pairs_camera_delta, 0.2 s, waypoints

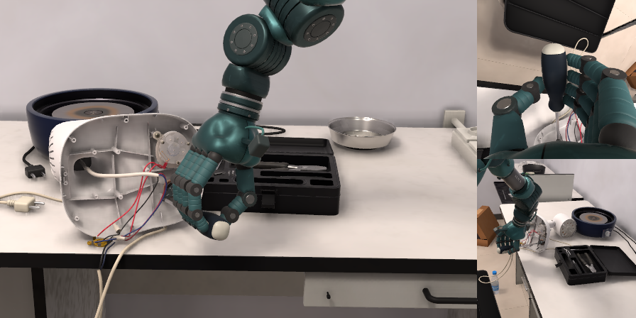R -43 81 1043, -28 96 5, -87 -23 -43, 24, tips 0 -24 145, 35 18 146, 12 19 146, -12 18 146, -35 16 146. Camera 510, 2 -94 -33

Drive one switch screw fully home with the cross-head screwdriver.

position x=-1 y=-1 z=+1 rotation rx=-0.6 ry=-0.2 rz=+1.3 grip=-15 thumb thumb_x=+0 thumb_y=+28 thumb_z=-11 index index_x=+0 index_y=-12 index_z=-4 middle middle_x=+0 middle_y=-14 middle_z=-5 ring ring_x=+0 ring_y=-10 ring_z=-4 little little_x=+0 little_y=-9 little_z=-3
